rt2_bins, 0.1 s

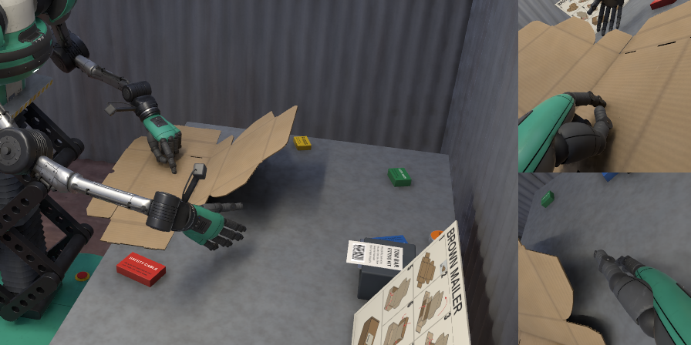R 594 -234 870, -29 89 -36, 84 6 -54, 30, tips 66 96 79, 25 137 103, 4 144 111, -20 131 109, -40 107 98. L 397 76 772, 19 -19 -96, -78 57 -27, 0, tips 33 -78 94, 29 -110 121, 6 -40 64, -10 -38 59, -22 -38 54. Base. Camera 899 -1416 1727, -14 84 -53, 98 19 4

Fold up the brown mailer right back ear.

0 128 128 128 128 128 128 190 128 126 131 129 125 131 128 118 134 128 124 131 128 128 128 128 128 128 128 128 128 255 128 128 128 128 128 128 128 128 128 128 128 128 128 128 128 128 128 128
